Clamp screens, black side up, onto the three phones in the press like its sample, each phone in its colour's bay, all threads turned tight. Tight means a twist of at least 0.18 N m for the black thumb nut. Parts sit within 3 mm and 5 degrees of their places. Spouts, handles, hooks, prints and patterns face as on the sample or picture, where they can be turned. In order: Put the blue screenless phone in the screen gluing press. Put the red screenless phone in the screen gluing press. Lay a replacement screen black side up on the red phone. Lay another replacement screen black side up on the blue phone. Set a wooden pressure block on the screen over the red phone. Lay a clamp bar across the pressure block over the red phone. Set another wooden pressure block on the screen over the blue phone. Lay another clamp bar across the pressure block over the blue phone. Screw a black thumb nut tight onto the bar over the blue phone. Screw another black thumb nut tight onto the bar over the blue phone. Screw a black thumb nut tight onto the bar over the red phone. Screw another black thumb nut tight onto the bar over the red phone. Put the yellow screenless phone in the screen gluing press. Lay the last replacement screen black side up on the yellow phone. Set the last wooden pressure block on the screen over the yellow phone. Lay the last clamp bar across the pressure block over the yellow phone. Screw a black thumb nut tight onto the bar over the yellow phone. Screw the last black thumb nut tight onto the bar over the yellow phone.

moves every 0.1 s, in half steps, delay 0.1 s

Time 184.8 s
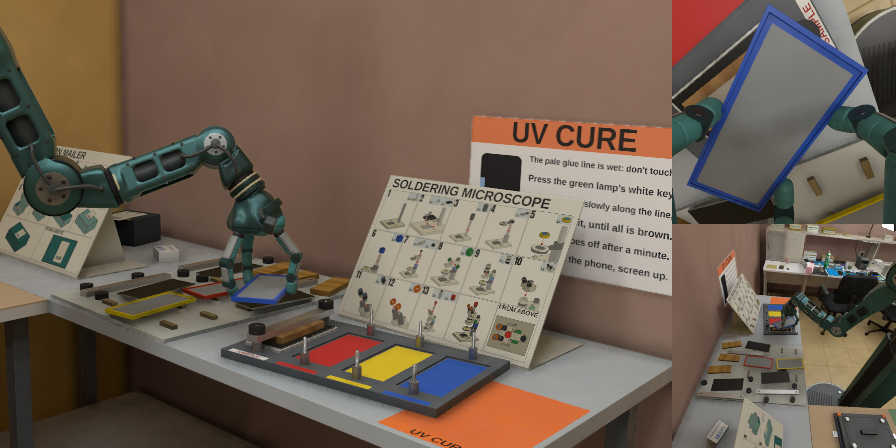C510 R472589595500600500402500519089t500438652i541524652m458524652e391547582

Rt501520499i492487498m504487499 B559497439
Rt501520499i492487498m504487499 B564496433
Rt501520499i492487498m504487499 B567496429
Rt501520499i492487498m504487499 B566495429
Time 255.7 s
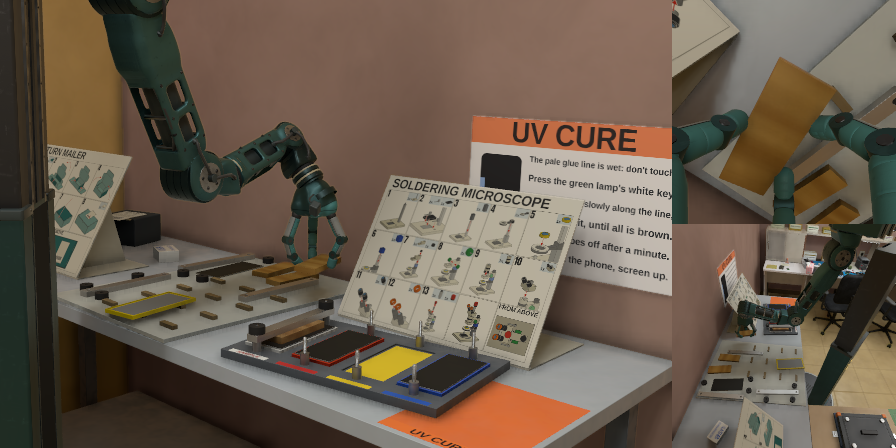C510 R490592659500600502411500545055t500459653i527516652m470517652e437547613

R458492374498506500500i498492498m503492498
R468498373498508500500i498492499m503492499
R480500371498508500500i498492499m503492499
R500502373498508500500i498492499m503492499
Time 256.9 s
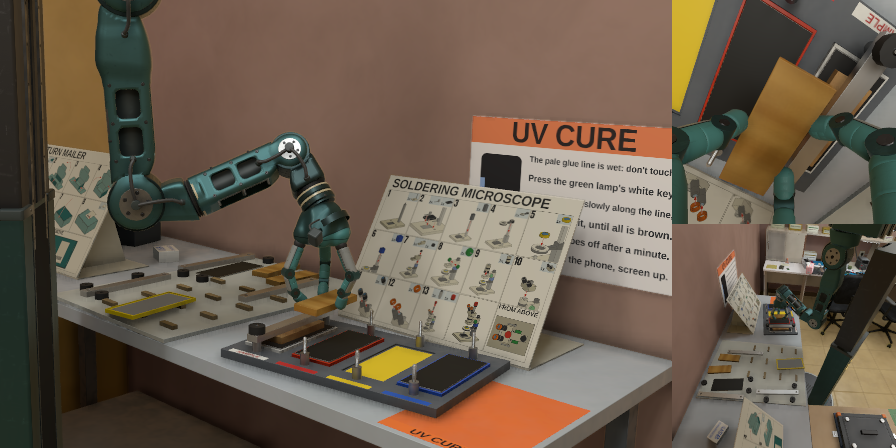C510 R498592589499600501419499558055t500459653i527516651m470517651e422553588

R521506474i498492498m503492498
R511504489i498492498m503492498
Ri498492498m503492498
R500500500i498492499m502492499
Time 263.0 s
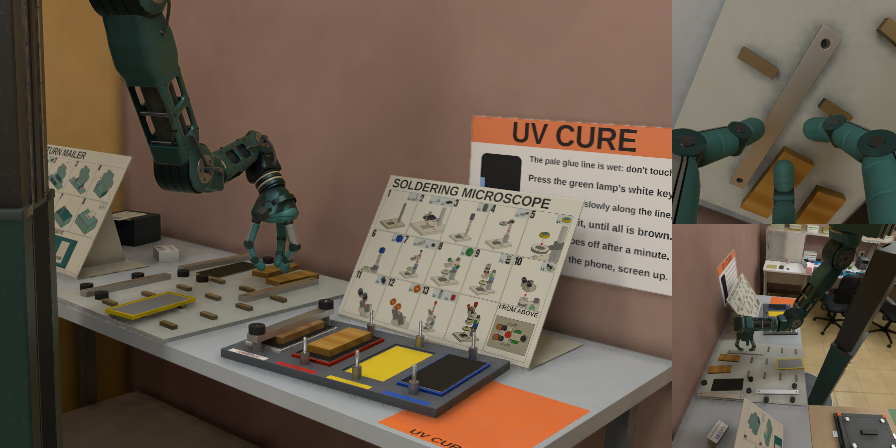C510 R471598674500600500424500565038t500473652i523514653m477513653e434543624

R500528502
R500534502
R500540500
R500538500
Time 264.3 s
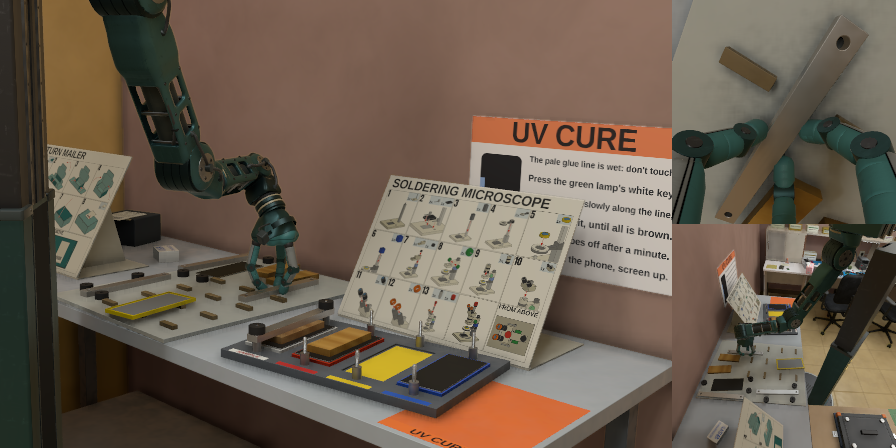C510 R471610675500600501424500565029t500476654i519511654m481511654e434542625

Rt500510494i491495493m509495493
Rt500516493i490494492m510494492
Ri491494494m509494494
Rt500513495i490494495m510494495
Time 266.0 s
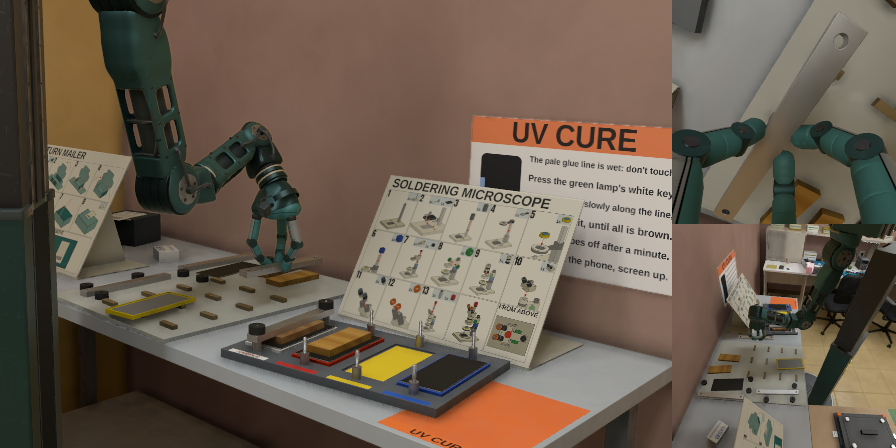C510 R474591650500600501422499563021t500474653i513508650m487508650e430550607

R520492367498496500500
R528496368500496500500
R540500373500496498500
R551502376498494498500
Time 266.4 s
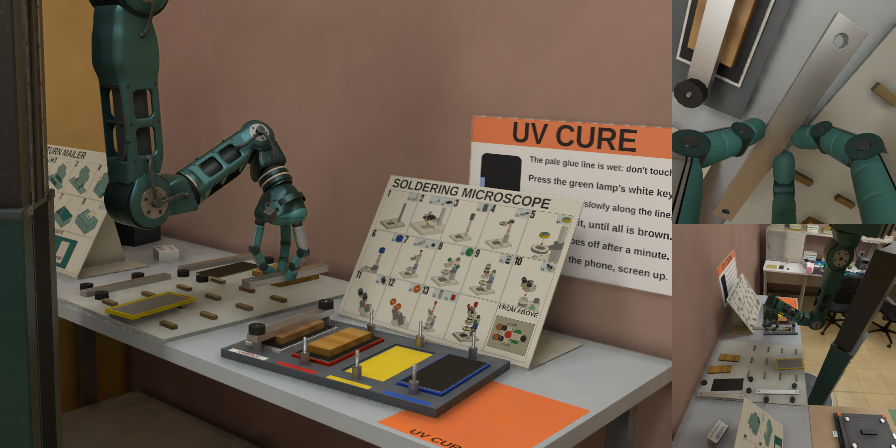C510 R478590622499600501421499561021t500474653i513508650m487507650e422553590

R561504381
R570506386500496498500
R569508396500496498500
R564508408t500515494i493495496m507495496
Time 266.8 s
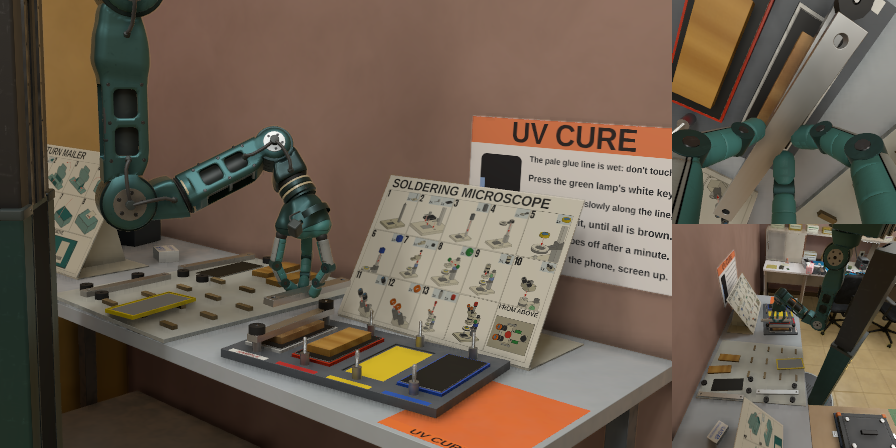C510 R491591598499600501419499558021t500474653i513508650m487507650e417553586

R554508426498498498500
R546508439
R531508456500498498500
R521506472500498498500
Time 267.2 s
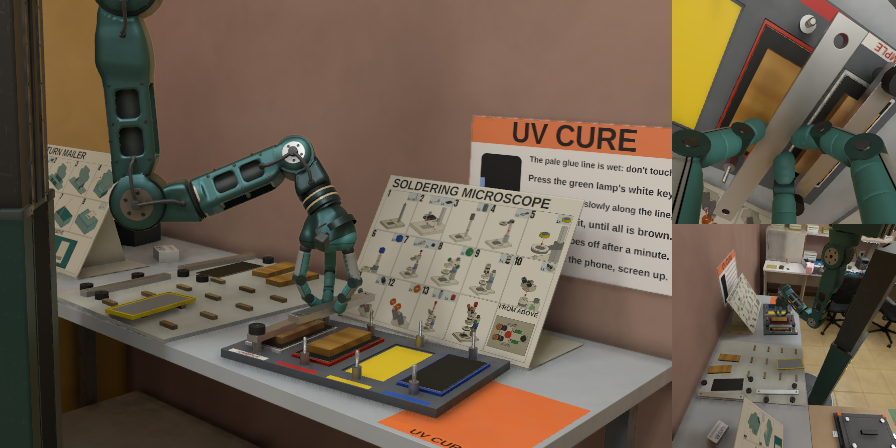C510 R501593583499600501418499557021t500474653i513508650m487507650e423553588

R511504487i493495496m507495496
Ri493495496m507495496
Ri493495496m507495496
Ri493494496m507495496
Ri493494496m507495496
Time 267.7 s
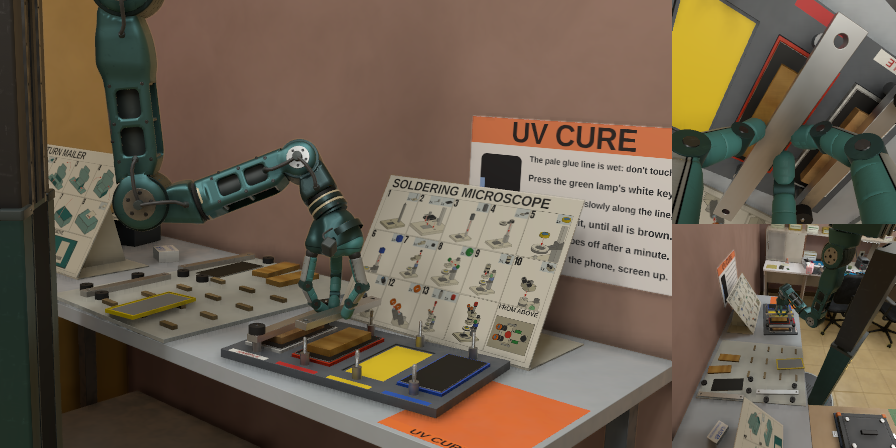C510 R503594580500600501418500557021t500474653i513508650m487507650e425553587

R500498502500500498500i494494496m507495496
R500500502i494494496m507495496
R498502502500500496500i494494496m507495496
R496504502499500492500i494494496m507495496
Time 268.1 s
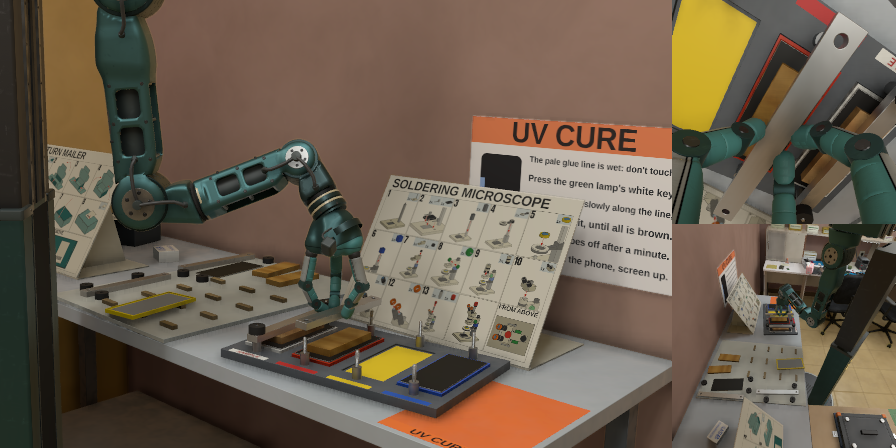C510 R503594581501600500418501557021t500474653i513508650m487507650e424553587

R496508502499500490500i494494496m506494496
R498514500499500490500i494494496m506494496
R498520500i494494496m506494496
R498520500i494494496m506494496
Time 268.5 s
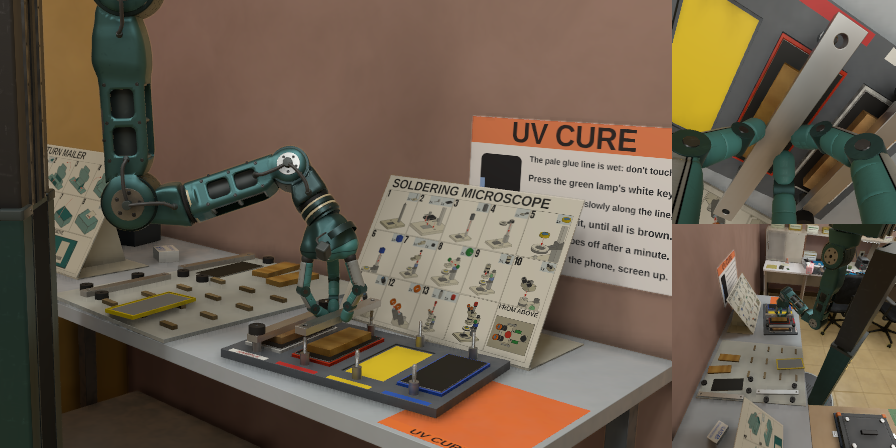C510 R503596581507600500418506557021t500474653i513508650m487507650e420553587

R500516500i494494496m506494496
R502510500i494494496m506494496
R500504500500500498500i494494496m506494496
Ri494494496m506494496
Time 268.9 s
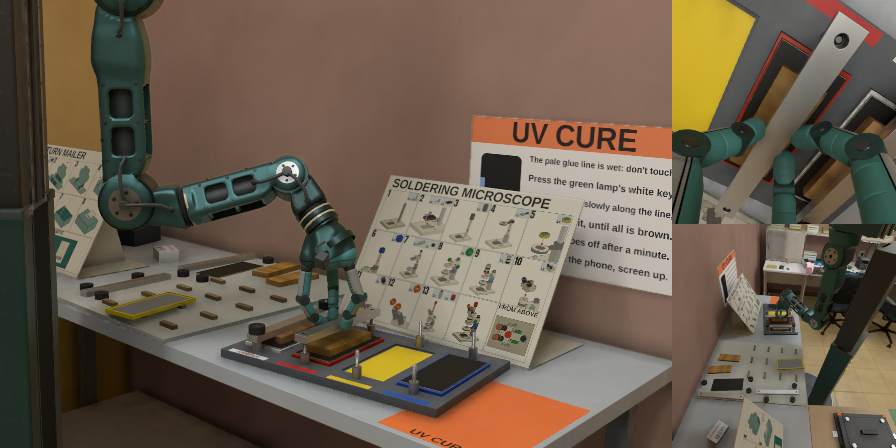C510 R503599581507600500418506557021t500474653i513508650m487507650e419553587

Ri494494496m506494496
Ri494494496m506494496
Ri494494496m506494496
R500500500500500502500i494494496m506494496
R502502500501500506500i494494496m506494496
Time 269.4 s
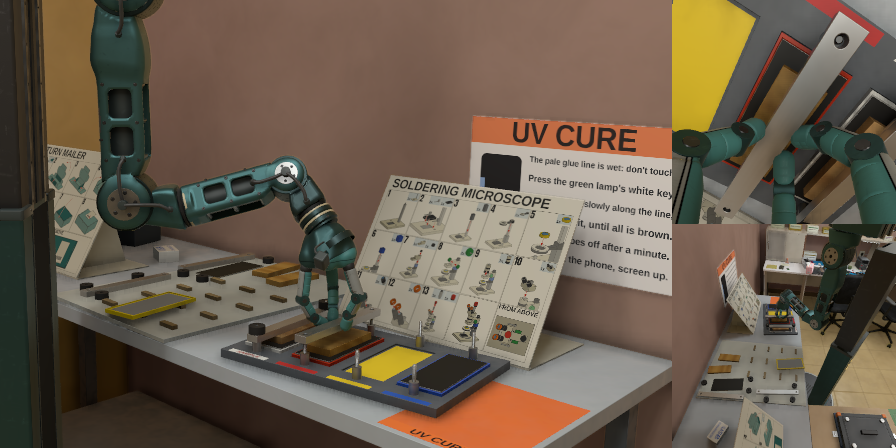C510 R503599581508600499418507557021t500474653i513508650m487507650e418553587

R502508500501500510500i495494496m506494496
R502514500501500510500i495494496m506494496
R502518500501500508500i495493496m506494496
R502516500500500504500t500512495i496495497m504495497
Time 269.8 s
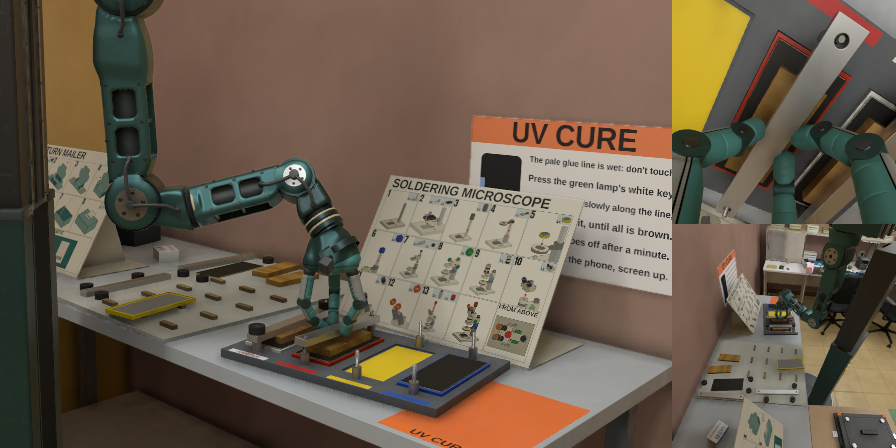C510 R503602581502600500417501556021t500474653i513508650m487507650e421553587

R500508500500500502500t500504499i499498499m501498499
Rt500499500i501500500m499500500
Rt500499500i501501500m498501500
Rt500499499i502501500m498501500
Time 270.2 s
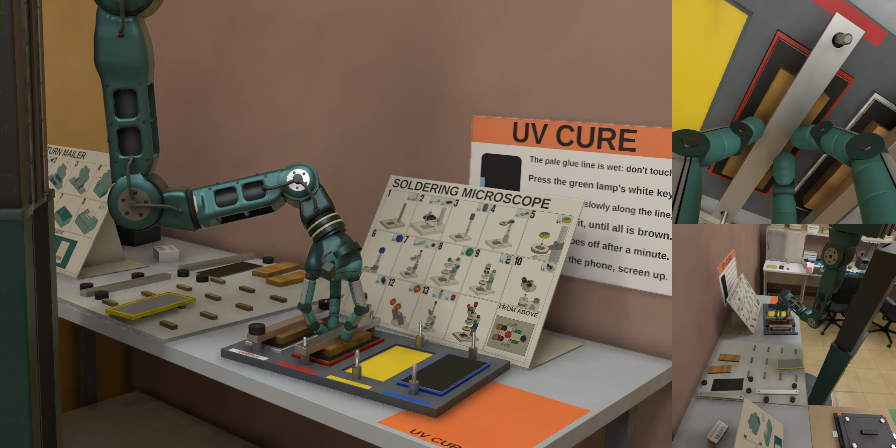C510 R503603581500600500417500557023t500472654i514508650m487508650e423553587

Rt500499499i503501500m497501500
Rt500495500i507504501m493504501
Rt500496499i509505501m491505501
Rt500499500i508504502m492505502
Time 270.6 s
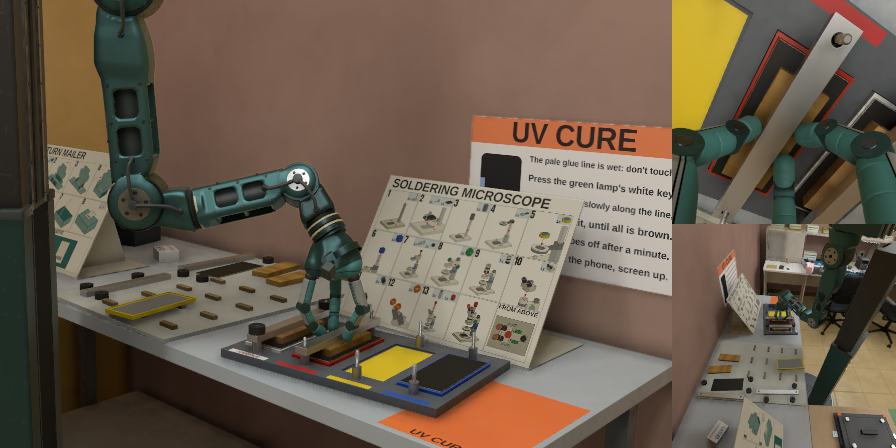C510 R503603581500600500417500556032t500469653i518510650m482510651e423553587

Rt500502499
Rt500503500i503502501m497502501
hold
Rt500501500
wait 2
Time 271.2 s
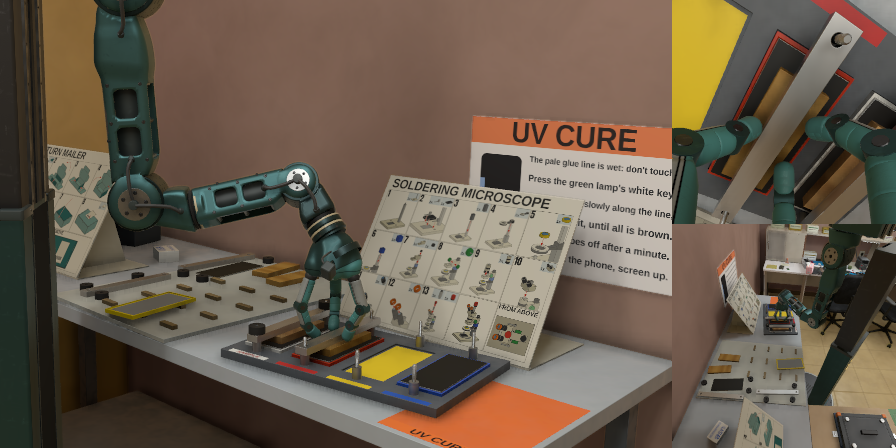C510 R503603581500600500417500556042t500470653i525515652m475514652e423553587

R500490500
R500476500
R499458506500502500500
R496448517t500497500i503502500m497502500
R491444543500502500500t500492500i507504500m492504500
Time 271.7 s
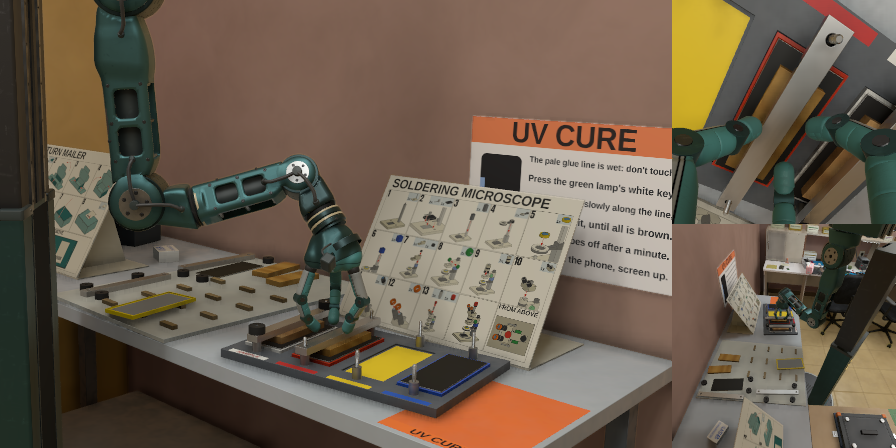C510 R503599581500600500418500557042t500470653i525515652m475514652e423553587

R486448572500502500500t500487500i512507500m488507500
R481458599500504502500t500486500i513507500m487507500
R477470617500504502500
R476484625500504502500
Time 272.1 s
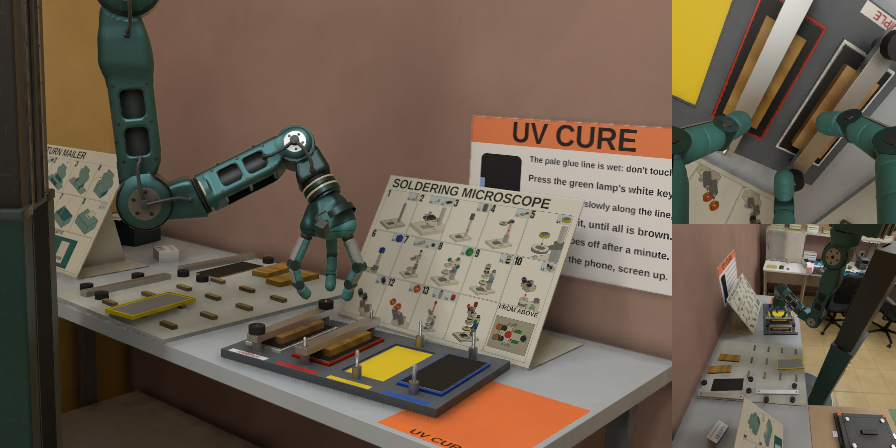C510 R499587598500600500419500559070t500457653i537521652m463521652e426552590

R474492628502504500500
R474498626502504500500
R474498626502504502500
R474498628500504502500
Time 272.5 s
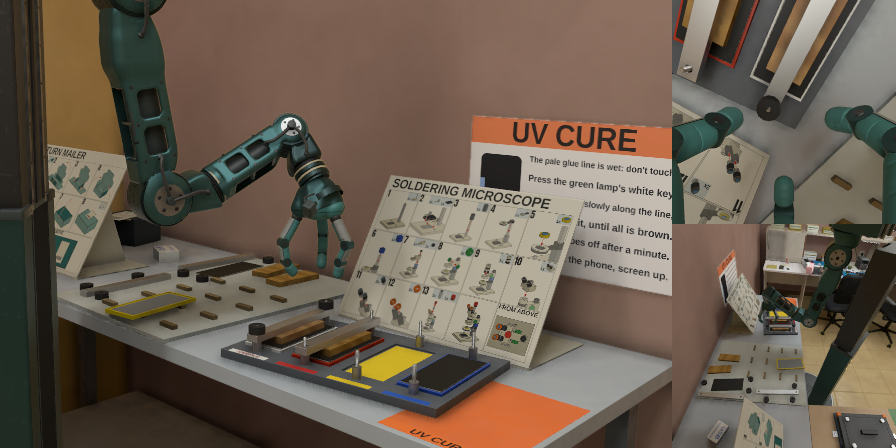C510 R494586620501600500421501561076t500454653i540523652m460523652e430552595

R474498628500506502500
R474498628
R474496628502504502500
R474494626502504500500
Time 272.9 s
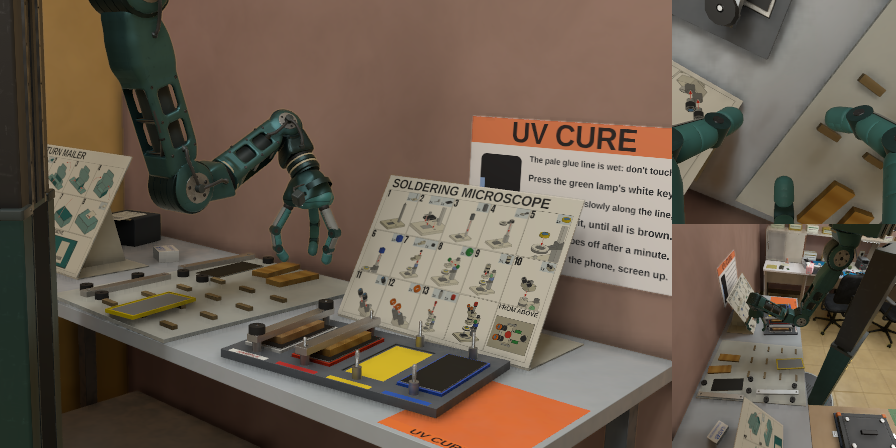C510 R489585647500600499423501564076t500454653i540523652m460523652e436548609

R474492626502504500500
R474492626502504500500
R473488624502504502500
R475486615502504502500
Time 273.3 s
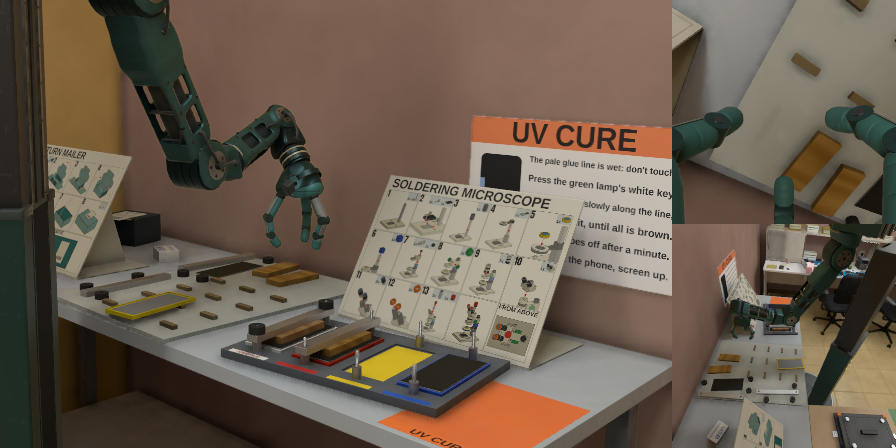C510 R483584673501600500425501566076t500454653i540523652m460523652e440540628

R479484603
R483484582500502500500
R487482564500502500500
R491484543502502500500
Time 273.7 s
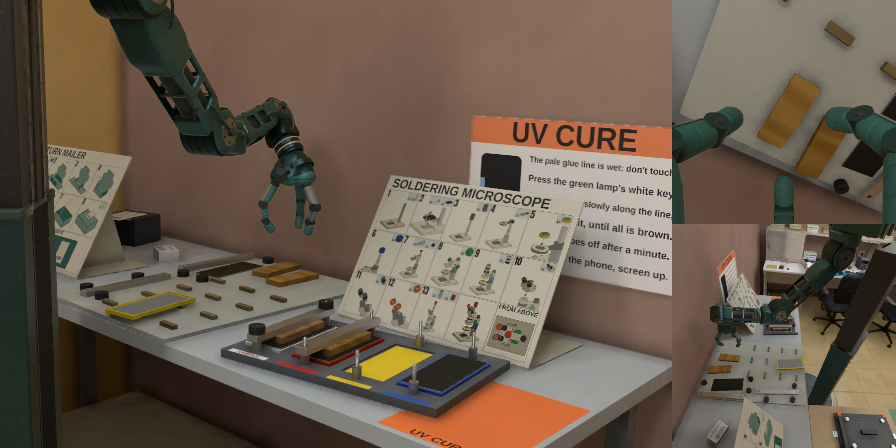C510 R478580696500600500427500568076t500454653i540523652m460523652e442523648

R493486527
R497492512
hold
R500500500
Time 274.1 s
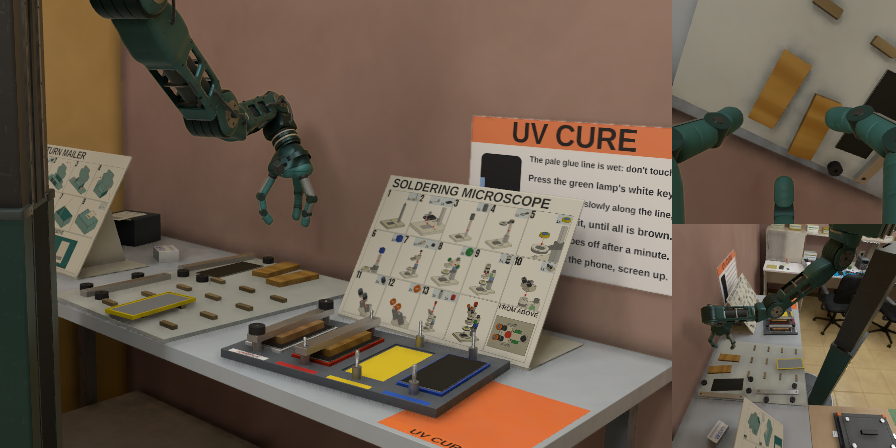C510 R477578702500600500427500568076t500454653i540523652m460523652e442520651

hold
hold
R500510500e500508502
R500524500e500522502
R500540500e500536502
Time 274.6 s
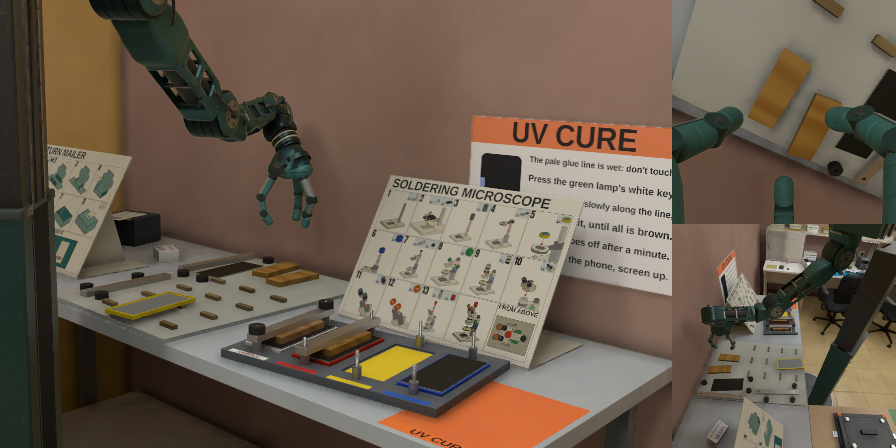C510 R477579702500600501427500568076t500454653i540523652m460523652e442520651

R500552500e500542502
R500552498e500542502
R500542498e500540500
R500536500e500538502
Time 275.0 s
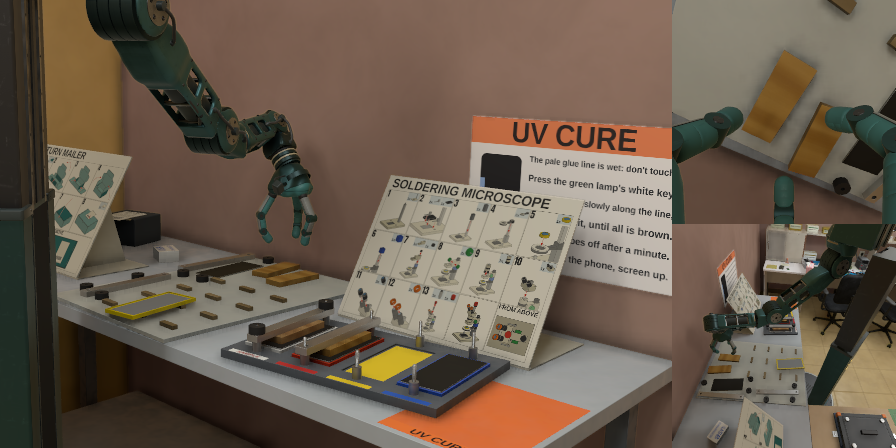C510 R477591702500600500427500568076t500454653i540523652m460523652e442530651

R500536500e502538502
R500536500e500538502
R500528500e500538500
Re500528500
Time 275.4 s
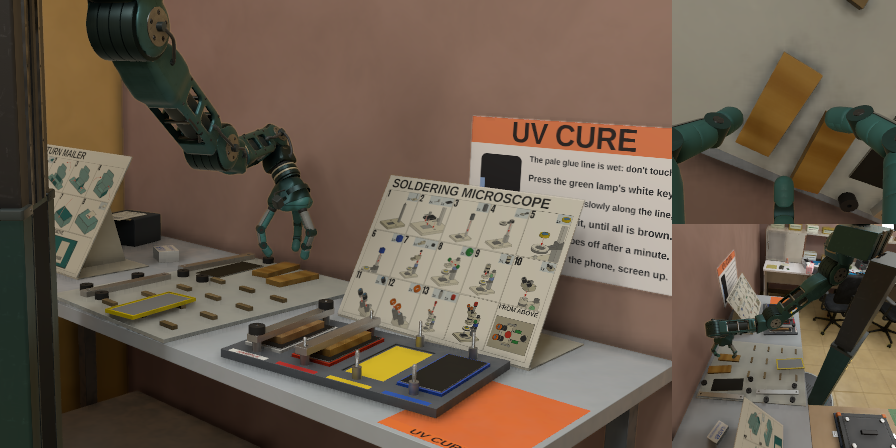C510 R477597702500600501427500568076t500454653i540523652m460523652e442536651

hold
hold
hold
hold
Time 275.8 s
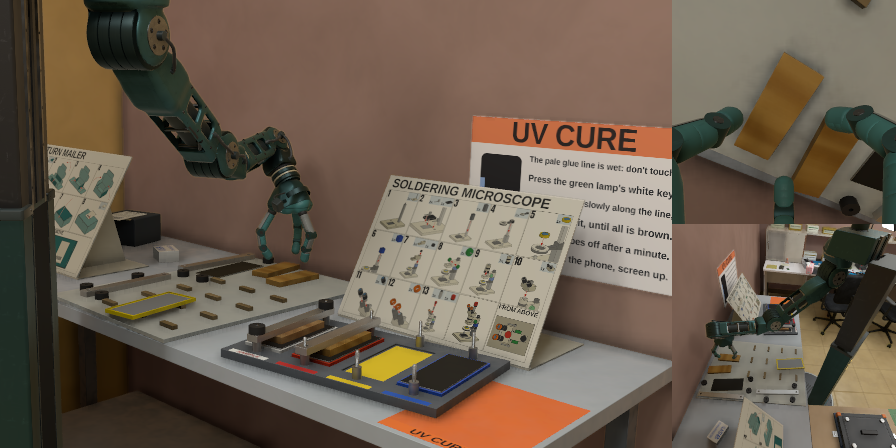C510 R477598702500600501427500568076t500454653i540523652m460523652e442539651

R502508500
R502516500
R502528500
R500536500498502502500
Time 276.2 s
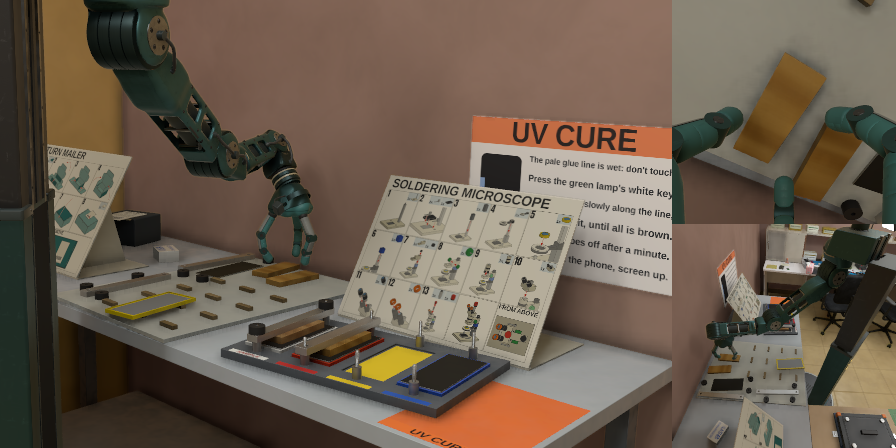C510 R477601702500600501427500568076t500454653i540523652m460523652e442539651

R500542500
R500540500500500500500
R500532500
R500522500
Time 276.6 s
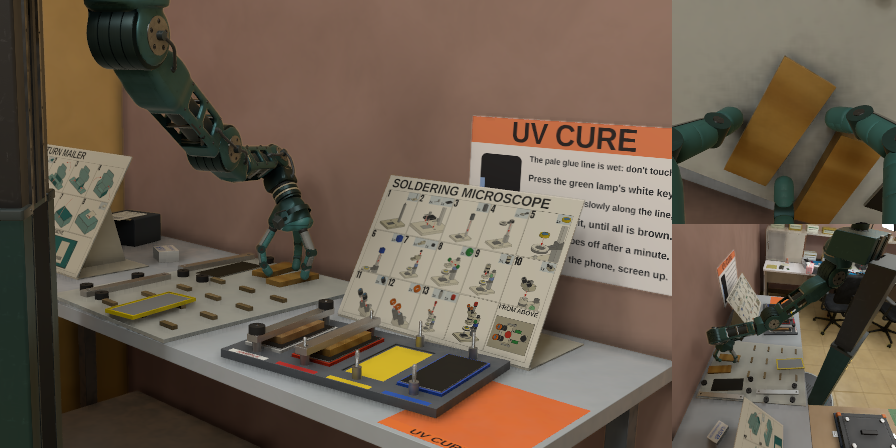C510 R477608702500600500427500569076t500454653i540523652m460523652e443536653

R500510500
hold
Rt500503500i498499500m502499500
Rt500509500i493496500m507496500
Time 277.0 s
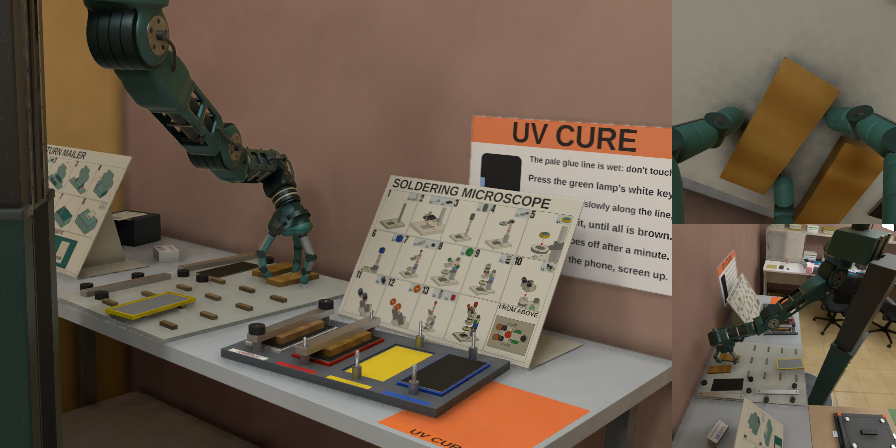C510 R477610702500600500427500569076t500454653i540523652m460523652e443536654

Rt500512500i490494500m510494500
Rt500513499i490494500m510494500
Rt500503499i497498500m510494500
Rt500500499i502501500m511494500
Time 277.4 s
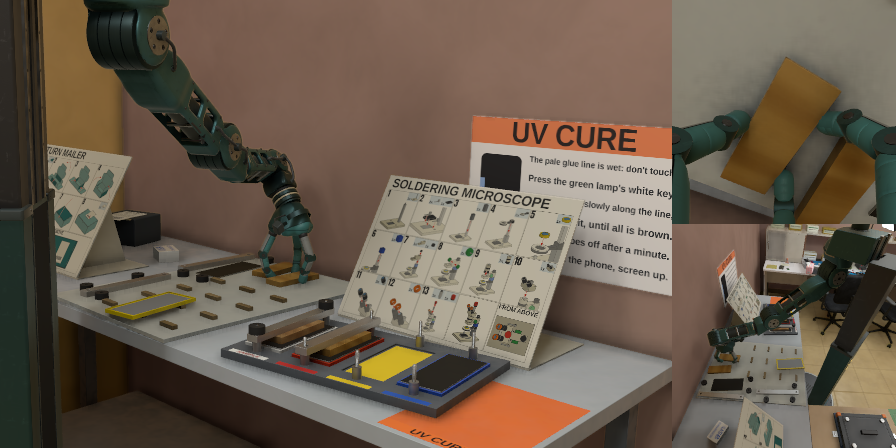C510 R478610702500600500427500569061t500460653i533519653m467519653e443536654

Rm511494500
Rt500507499i495497499m503498499
Rt500511498i489493497m504498497
Rt500514497i486491496m507496496
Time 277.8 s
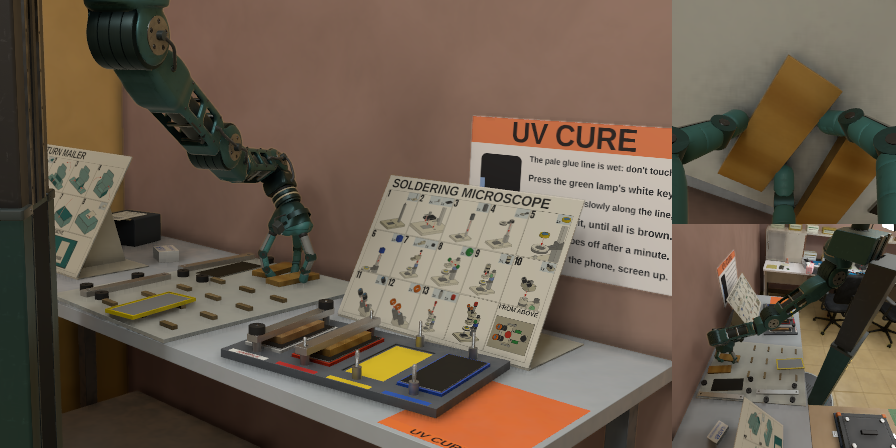C510 R478610702500600501427500569060t500459653i534519652m470517653e443536654

Ri488492496m509495496
Ri491493497m508495497
Ri492494498m507495498
Ri493494498m506496498
Ri493493498m506495498
Ri493493498m506495498
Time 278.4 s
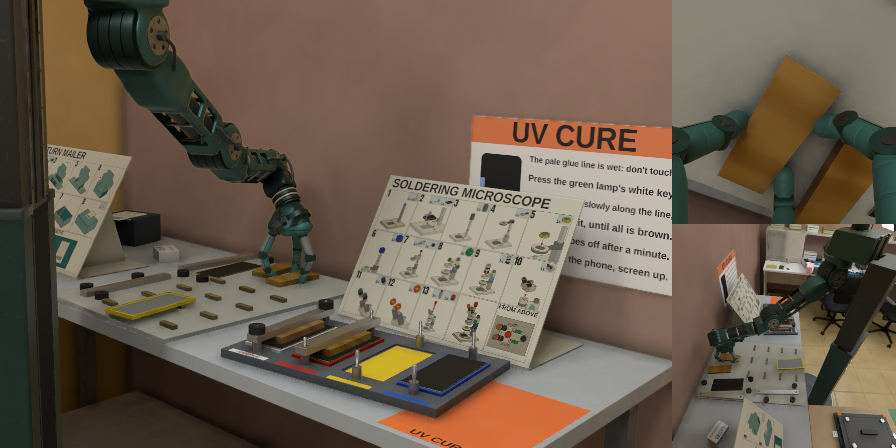C510 R477610702500600500427500569056t500459653i530517652m471517652e443535654

R500490500i493493498m506495498
R500478500i494492498m506495498
R503460506504498500500i494492498m505495498
R505450511508496499500i494492498m505494498
R512448519520494498500i494492498m505494498
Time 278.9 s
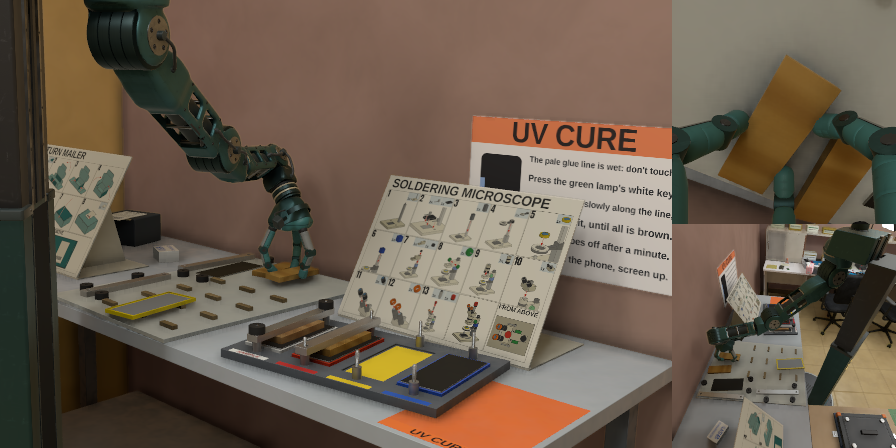C510 R477606702500600501427499568056t500459653i530517652m471516652e443538652

R523454522530492495500i494491497m505494498
R531458505535490492500i494491497m504494498
R536458484537490490500i494491498m504494499
R539460449537488488500i495491498m504494499
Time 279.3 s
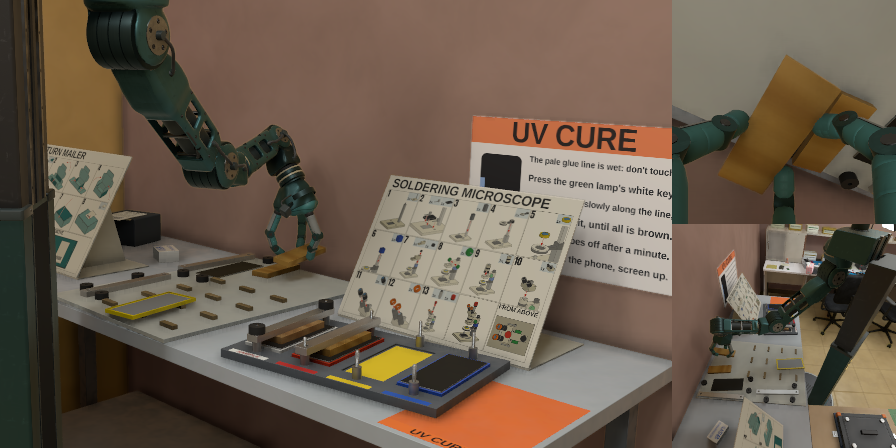C510 R482596706503598519423490563056t500459653i530517652m471516652e442546645

R538460423535486486500i495491498m503494499
R529464400526486483500i495491498m503494498
R522470391518486484500i495491498m503494498
R514478386510488485500i495491498m503493498
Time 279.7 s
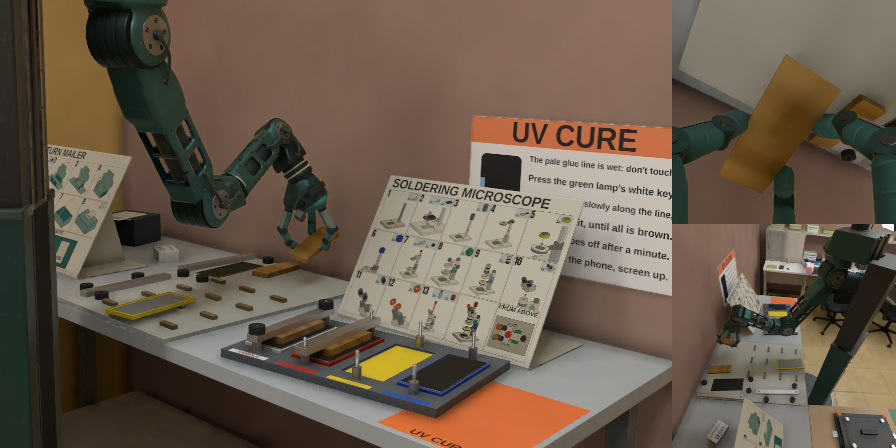C510 R489588692509590542416484552056t500459653i530517652m471517652e440561625

R509484384506488485500i495491498m503493499
R505488385500490486500i495491498m502493499
R507490384496492486500i495491498m502493499
R512494386493494487500i495491498m502493499
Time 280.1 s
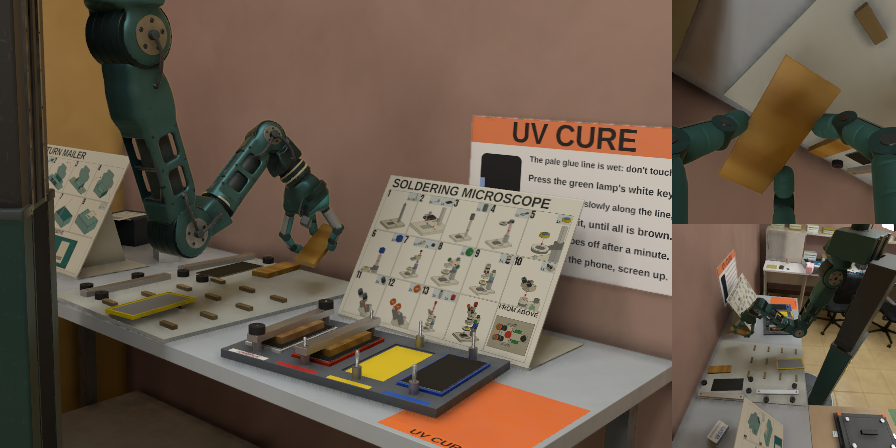C510 R491584668514587547411491544056t500459653i530517652m471517652e434569606

R520498387489498489500i496491498m502493499
R532500392485502492500i496491498m502492499
R545502396485504494500i496491498m502492498
R556504401483508494500i495491498m502492498
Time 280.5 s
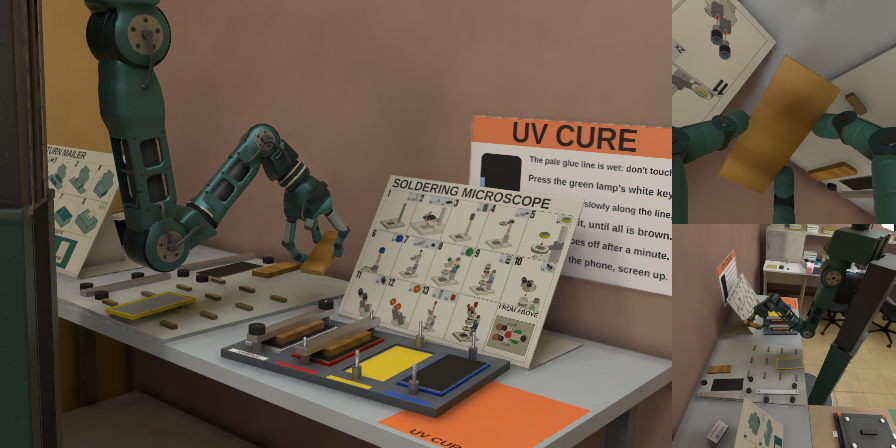C510 R496583645520589542409501542056t500459653i530517652m471517652e428572594

R564504404483510496500i495491498m502492498
R568504406484510498500i495491498m502492499
R571506410484510500500i495491498m502493499
R571508410484510500500i495491498m502493499
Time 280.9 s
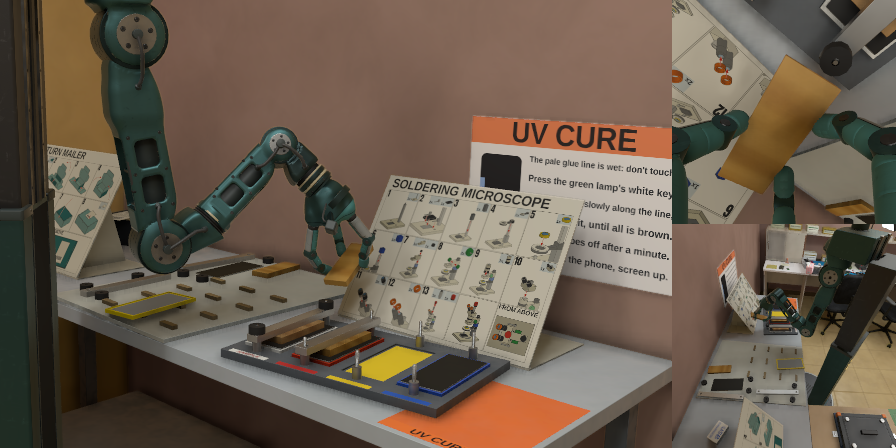C510 R508584624524592531412508547056t500459653i530517652m471516652e430572592

R573506409484510502500i495491498m502492499
R570508408484510504500i495491498m502492499
R568508406485508506500i495491498m502492499
R564510404485508508500i495491498m502492498
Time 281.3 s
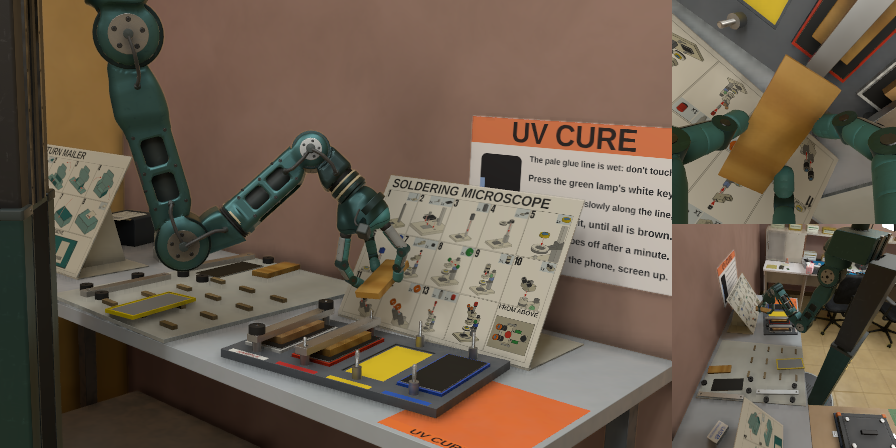C510 R523586605524595519415512552056t500459653i530517652m471517652e440570592

R559510401485508510500i495491498m502492498
R555514399487506511500i495491498m502492498
R551514398487504513500i495491498m501493499
R545516398490504515500i495491498m501493499
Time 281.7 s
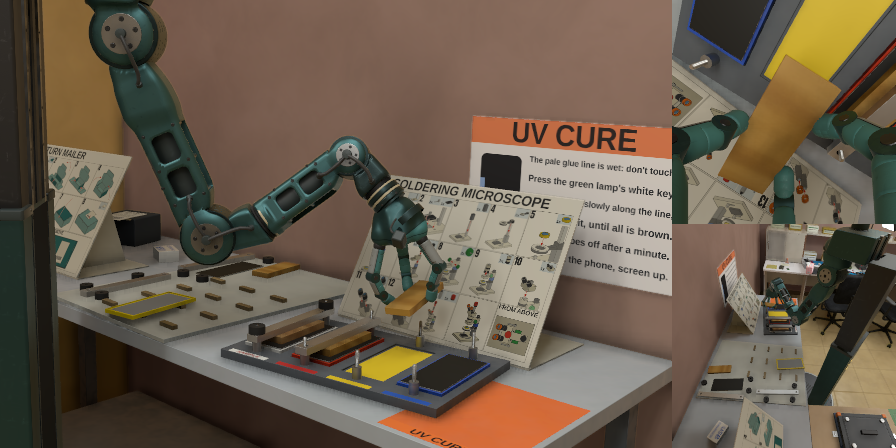C510 R537589581516598507417510555056t500459653i530517652m471517652e456564586

R537516401490504517500i495491498m501493499
R527514413492502515500i495491498m502492499
R516512428493500513500i495491498m502492499
R508510449497500510500i495491498m502492499
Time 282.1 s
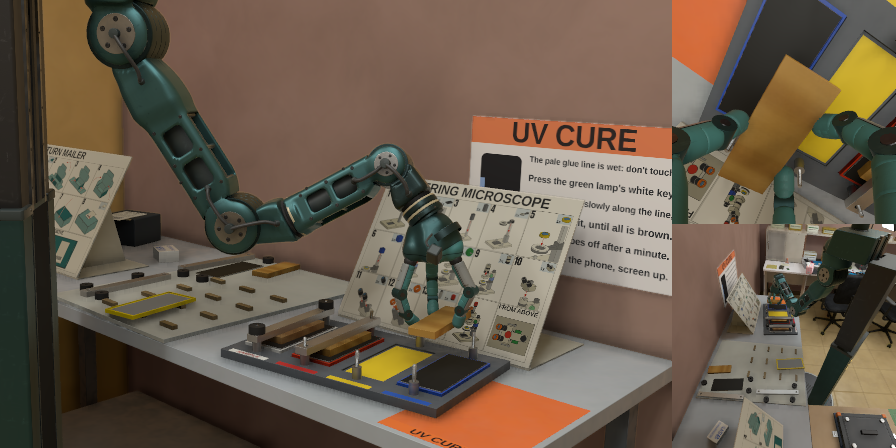C510 R543592562504600501417503556056t500459653i530517652m471517652e466558580

R504508467499500508500i495491498m502492499
R502504486i495491498m502492499
Ri495491498m502492499
Ri495492498m501492498
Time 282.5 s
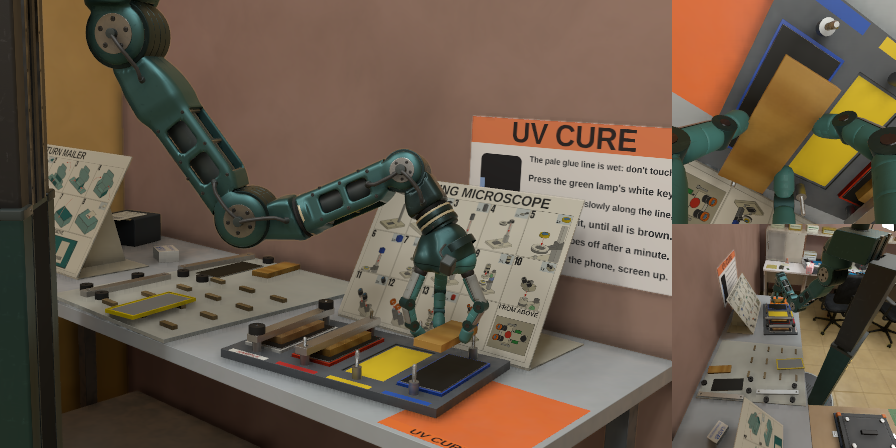C510 R544594556499600500417499555056t500459653i530517652m471517652e468556577

Ri495492498m501492498
Ri495492498m501492498
R498506500i495492498m501493499
R498516500i495492498m501493499
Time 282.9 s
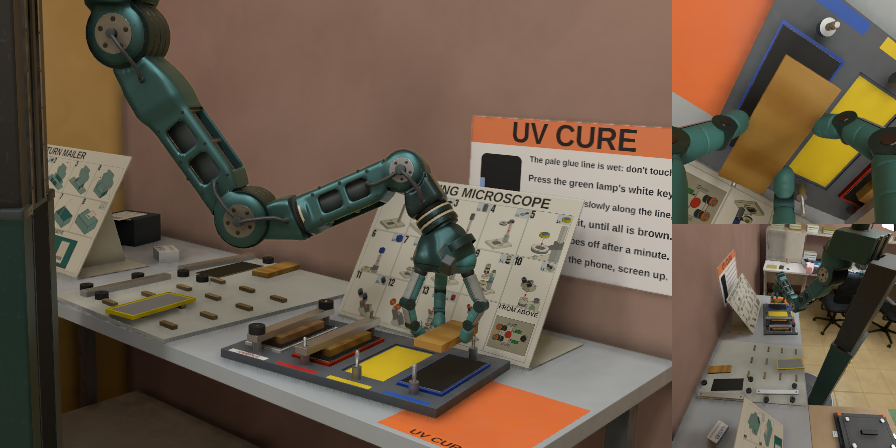C510 R544594556500600500417500555056t500459653i530517652m471517652e468557578

R498528500500502498500i495492498m501493499
R500538500i495492498m501493499
R498544500i495492498m501493499
R500542500i495492498m501493499
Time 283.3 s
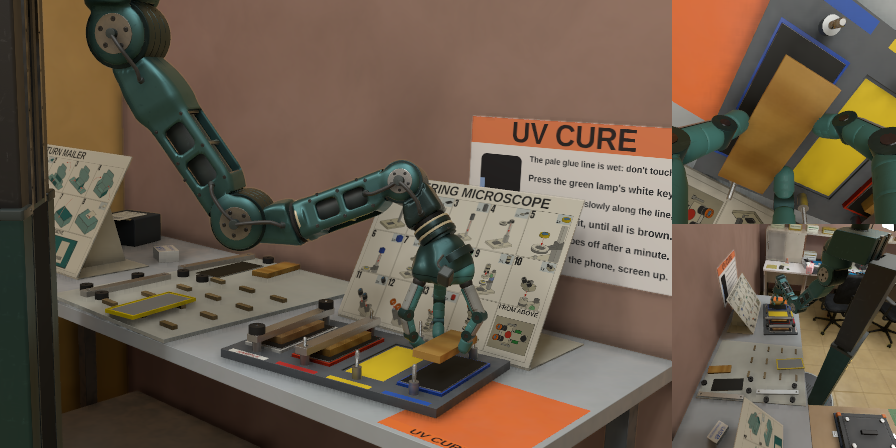C510 R544599556500600500417500556056t500459653i530517652m471517652e466558578

R500532500i495492498m501493499
R500522500t500510497i496494498m501495499
R500512500t500503500i499498500m500498500
Rt500499500i501500500m499500500
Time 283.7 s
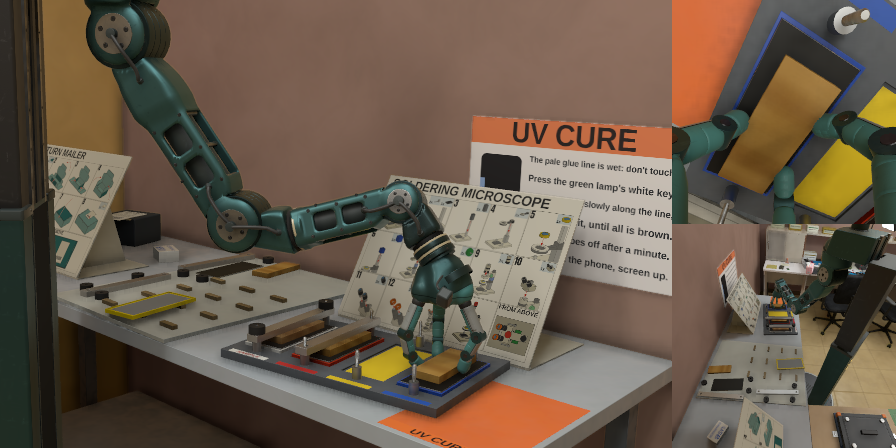C510 R544606556500600500417500556056t500459653i530517652m471517652e465559578

Rt500499500i501501500m499501500
Rt500499500i502501500m498501500
Rt500499500i503502500m497502500
Rt500495500i507504500m493504500
Ri509505500m492505500
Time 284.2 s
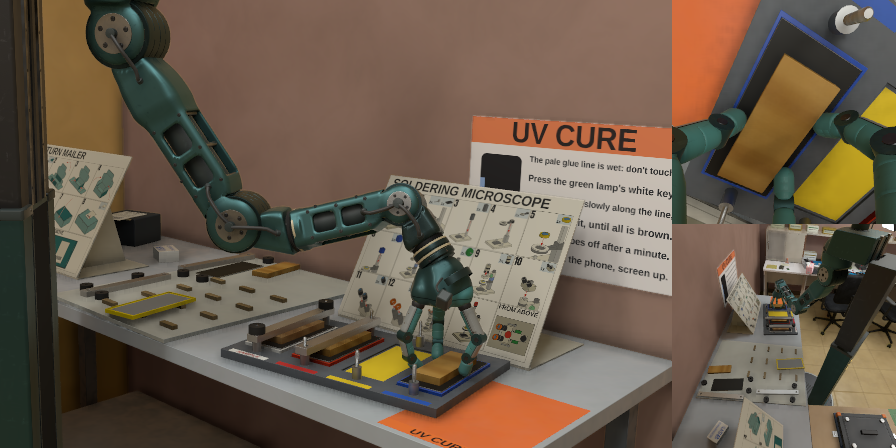C510 R544607556501600500417501556060t500457653i531518652m469518652e465559578

Rt500496499i509505500
Rt500501500i507504501
Rt500503500i505503501
R504500498t500503500m499500501
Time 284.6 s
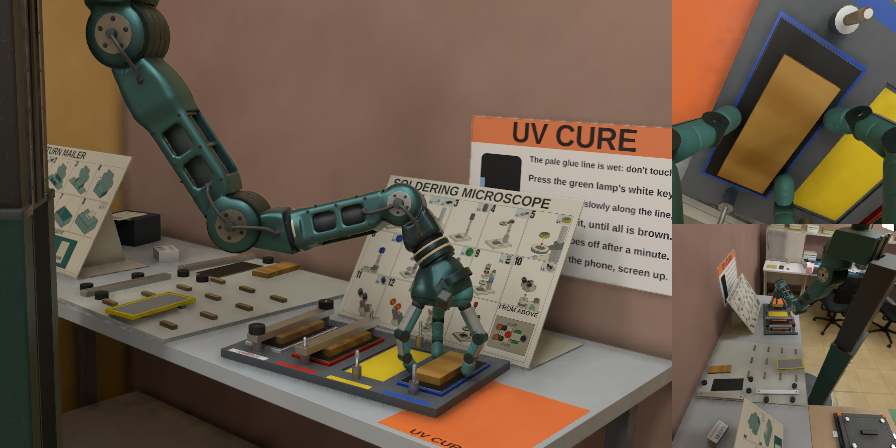C510 R544607556501600500417500556075t500452652i540523652m462522652e465559578

R506500495500502502500
hold
Ri500500501
R500500500i497498500
